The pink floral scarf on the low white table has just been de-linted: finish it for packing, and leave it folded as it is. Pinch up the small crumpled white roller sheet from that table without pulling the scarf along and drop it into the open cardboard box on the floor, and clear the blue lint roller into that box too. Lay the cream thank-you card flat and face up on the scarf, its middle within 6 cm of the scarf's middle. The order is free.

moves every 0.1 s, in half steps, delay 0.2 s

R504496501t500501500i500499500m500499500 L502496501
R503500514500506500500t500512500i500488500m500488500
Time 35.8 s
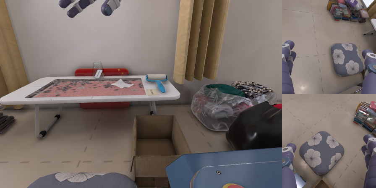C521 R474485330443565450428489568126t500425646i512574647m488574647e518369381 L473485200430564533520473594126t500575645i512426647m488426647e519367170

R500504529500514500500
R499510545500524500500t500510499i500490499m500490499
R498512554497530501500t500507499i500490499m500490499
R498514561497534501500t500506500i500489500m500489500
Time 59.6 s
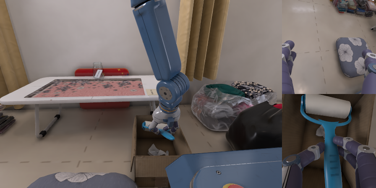C521 R521590373499592538598493520014t500486644i512516646m488519647e509459343 L473520200430564533520473594126t500575645i512426647m488426647e519402170

R503550502491502499500
R504540501493500500500
R508528498494500501500t500525488i500475487m500471485
R511518498494500501500t500519492i500481492m500478491
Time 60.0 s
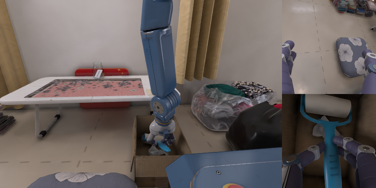C521 R520604374501595531598493519015t500485644i512516646m488519647e518470343 L473520200430564533520473594126t500575645i512426647m488426647e519402170

R510510499t500507497i500493498m500492497
R509500501t500500499i500501501m500501500
Rt500499499i500504501m500504500
Rt500498499i500506501m500505499
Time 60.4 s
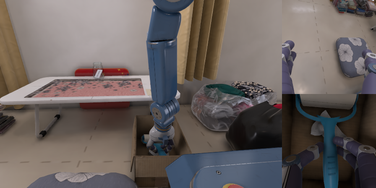C521 R520609374501596530598493519018t500482645i512515645m488519648e521473342 L473520200430564533520473594126t500575645i512426647m488426647e519402170

Rt500492500i500511501m500507499
Rt500492501m500506499
Rm500503500
Ri500502500m500500499
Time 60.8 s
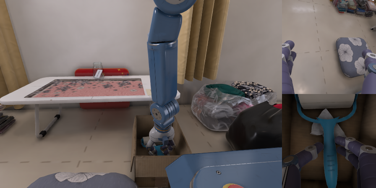C521 R520609374501596529598493519030t500477645i512523646m488525647e521473342 L473520200430564533520473594126t500575645i512426647m488426647e519402170

Rm500499500
hold
hold
hold
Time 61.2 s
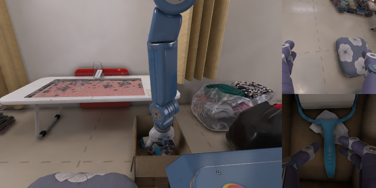C521 R520609374501596529598493519036t500473645i512526646m488527647e521473343 L473520200430564533520473594126t500575645i512426647m488426647e519402170

hold
R509490501
hold
hold
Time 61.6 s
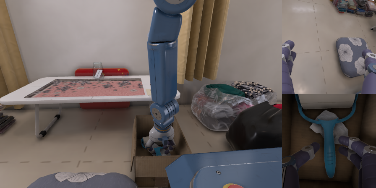C521 R520609374501596529598493519036t500473645i512526646m488526647e521473343 L473520200430564533520473594126t500575645i512426647m488426647e519402170

hold
R506470509502502501500
R501446517505502503500
R493426522504502508500
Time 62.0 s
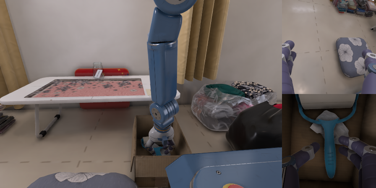C521 R520609374501596529598493519036t500473645i512526646m488526647e520472343 L473520200430564533520473594126t500575645i512426647m488426647e519402170

R487416523502502508500
R479412525498502511500
R476410525493502510500
R477418523489504509500
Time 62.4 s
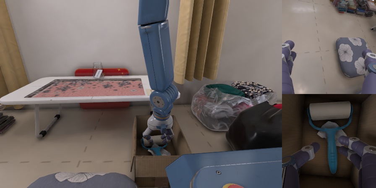C521 R516594378496595530599498517036t500473645i512526646m488526647e510456350 L473520200430564533520473594126t500575645i512426647m488426647e519402170

R481436518488504507500
R490462512
R498488506497500501500
hold
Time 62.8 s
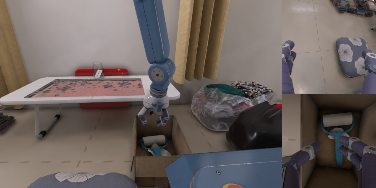C521 R511578382491597523599506515036t500473645i512526646m488526647e507441361 L473520200430564533520473594126t500575645i512426647m488426647e519402170

hold
Rt500499500
Rt500493502i500507502m500506501
Rt500478505i500522504m500522504
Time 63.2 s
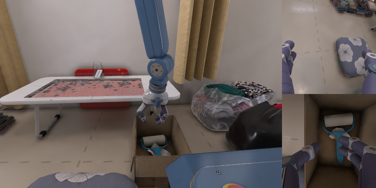C521 R511578382491597523599506515036t500473645i512526646m488526647e508441362 L473520200430564533520473594126t500575645i512426647m488426647e519402170

Rt500465503i500533503m500537502
Rt500461498i500539498m500538498
Rt500475496m500527496
Rt500486496i500515496
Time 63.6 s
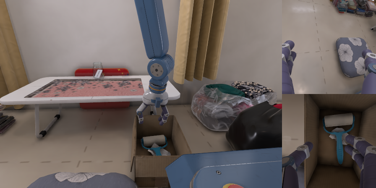C521 R511578382491597523599506515091t500445650i512553651m488554651e508441362 L473520200430564533520473594126t500575645i512426647m488426647e519402170

hold
hold
R490478508495502504500t500504500i500495500m500494500
R479454517488502507500t500512500i500488500m500488500
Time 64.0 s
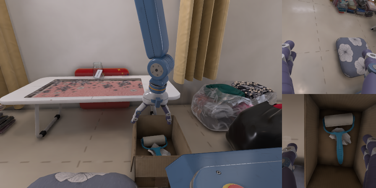C521 R511578382491597523599506515126t500426646i512574647m488574647e508441362 L473520200430564533520473594126t500575645i512426647m488426647e519402170

R473436526483504508500i500489500
R472426532478504505500t500509499i500490499m500491499
R477418538474504500500t500507499i500489499m500491499
R489418543473504497500t500506500i500489500m500490500
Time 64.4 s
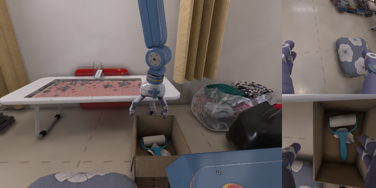C521 R506568385487598514599512512108t500437646i512562647m488562647e514427377 L473520200430564533520473594126t500575645i512426647m488426647e519402170

R504424553477502492500t500506500i500488500m500489500
R518436560484502487500t500507500i500487496m500488499
R534454568493500486500t500507500i500488492m500489495
R544470572500498488500t500508500m500490491
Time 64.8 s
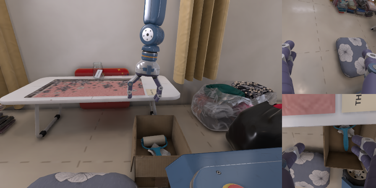C521 R504553396491599496599510507087t500445646i512548646m488549647e533416395 L473520200430564533520473594126t500575645i512426647m488426647e519402170

R546488564505496489500t500508498i500497495m500495494
R541500551508498491500t500509494m500497495
R527508528508498496500t500509491m500499498
R512510503506498499500t500507501i500494499m500494498
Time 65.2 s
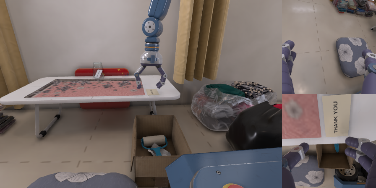C521 R513550410499600496600501508065t500455645i512537638m488538639e542417399 L473520200430564533520473594126t500575645i512426647m488426647e519402170

R507504497504500501500t500498502i500500499m500500499
R505496496t500502498i500499500m500501500
Rt500509496i500495499m500495499
Rt500500496i500502500m500502500
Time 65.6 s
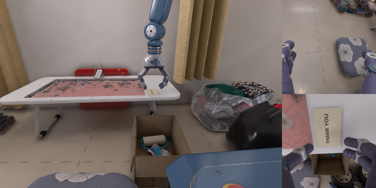C521 R515553412500600499600500509057t500460642i512535637m488535637e538418398 L473520200430564533520473594126t500575645i512426647m488426647e519402170

R504494498t500498497
R503506499501500498500
R502516501
R500520500503500499500
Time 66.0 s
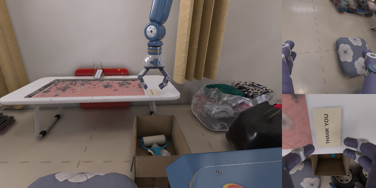C521 R515554412500600499600500509056t500463637i512536637m488536637e536419396 L473520200430564533520473594126t500575645i512426647m488426647e519402170

R500518500
R501512498
R501508498
R503504499
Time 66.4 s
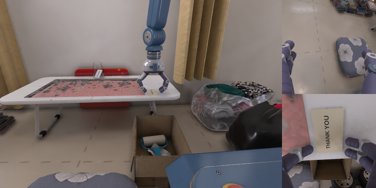C521 R514559413501600501600499509057t500463636i512537637m488537637e530423392 L473520200430564533520473594126t500575645i512426647m488426647e519402170

R502502501t500501498i500498498m500498498
R502502501t500503499i500497499m500497499
R503504502t500506498i500495499m500495499
R504504501t500509498i500493499m500493499
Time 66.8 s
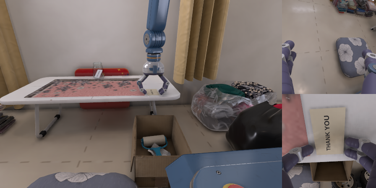C521 R514560412501600501600499509055t500463635i512536636m488536636e528425391 L473520200430564533520473594126t500575645i512426647m488426647e519402170

R504506501t500510497i500492498m500492498
R502506501
R503506499t500504499i500496499m500496499
Rt500505498i500496499m500496499
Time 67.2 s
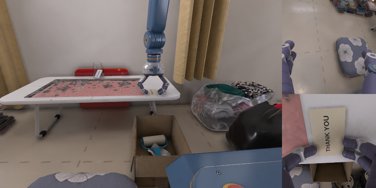C521 R514561413501600501600499509043t500470632i512530634m488531634e528426390 L473520200430564533520473594126t500575645i512426647m488426647e519402170

R503506499500500500500t500506497i500495498m500495498
Rt500507497i500495498m500495498
R503502502
R505492503t500508497i500494498m500494498
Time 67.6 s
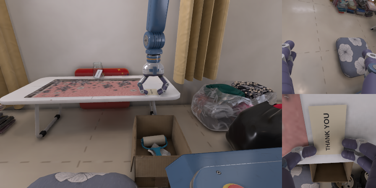C521 R514561412501600501600499509044t500469631i512530632m488530632e527426390 L473520200430564533520473594126t500575645i512426647m488426647e519402170

R505478503
R504458501 L503496499
R504444498498500499500
R504450498
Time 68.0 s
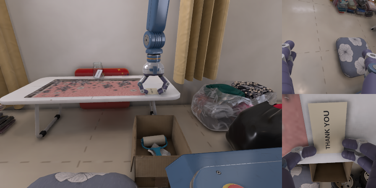C521 R514559413501600501600499509044t500469631i512530632m488530632e531422393 L473520201431564533520473594126t500575645i512426647m488426647e519402170

R504470501
hold
hold
R480468501502492501500
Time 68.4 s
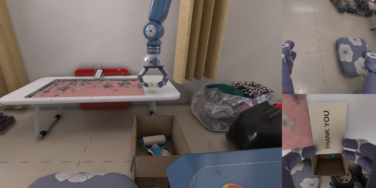C521 R514552413502600500600498509044t500469631i512530632m488530632e538418398 L473520200430564533520473594126t500575645i512426647m488426647e519402170

R457442507503484502500
R440426511502480504500
R436422513502478504500
R434420514503478502500
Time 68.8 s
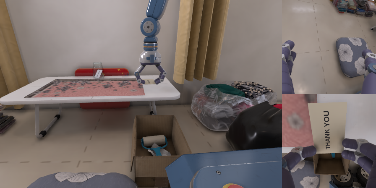C521 R507546414501600501599499516044t500469631i512530632m488530632e543414400 L473520200430564533520473594126t500575645i512426647m488426647e519402170

R432418515503478502500
R434420514501476503500
R431422514501476503500
R432422513502478504500
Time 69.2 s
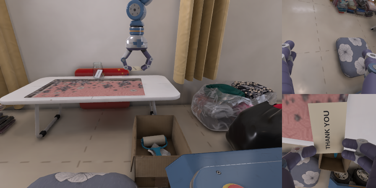C521 R491530418499600503595500532044t500469631i512530632m488530632e542408399 L473520200430564533520473594126t500575645i512426647m488426647e519402170

R432422513502478504500
R432422515502476504500
R432426515503478502500
R429434518503480502500
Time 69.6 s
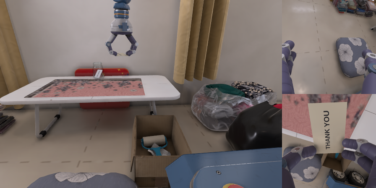C521 R475515422496600504588502548044t500469631i512530632m488530632e534402394 L473520200430564533520473594126t500575645i512426647m488426647e519402170

R426444518503484502500
R430462516502490501500
R440478511
R466492501499498502500
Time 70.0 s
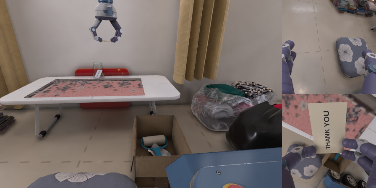C521 R458502426494600505580501560044t500469631i512530632m488530632e521404384 L473520200430564533520473594126t500575645i512426647m488426647e519402170

R493496496
R509494497501500503500
hold
hold
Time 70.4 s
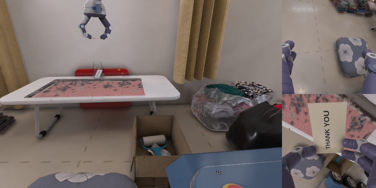C521 R450501427494600504579502561044t500469631i512530632m488530632e516410380 L473520200430564533520473594126t500575645i512426647m488426647e519402170

hold
hold
R513494499
hold
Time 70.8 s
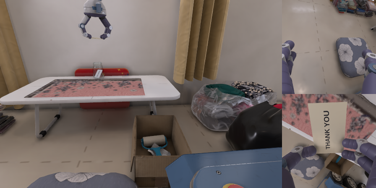C521 R450501427494600504579502561044t500469631i512530632m488530632e516410380 L473520200430564533520473594126t500575645i512426647m488426647e519402170

R512496496
hold
hold
hold
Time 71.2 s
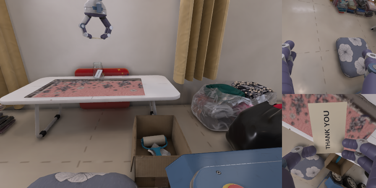C521 R451502427494600504579503561044t500469631i512530632m488530632e516409381 L473520200430564533520473594126t500575645i512426647m488426647e519402170

R509496497 L503500499
R509504497e486540486 L503508499e487520516
R509516497e486550486 L503520499e488532514
R509528497e486562486 L503530499e488542514
